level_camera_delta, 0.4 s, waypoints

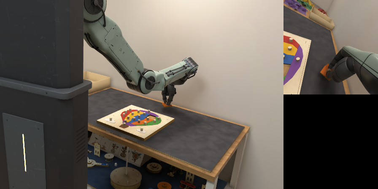R 181 508 1414, 0 100 0, -46 0 89, 0, tips 20 44 148, 22 71 149, 8 53 78, -13 50 70. Base. Camera 579, 2 32 95, 100 -8 0

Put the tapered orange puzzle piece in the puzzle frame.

R442491416500548500501t501505499i501495499m500500500r500500500
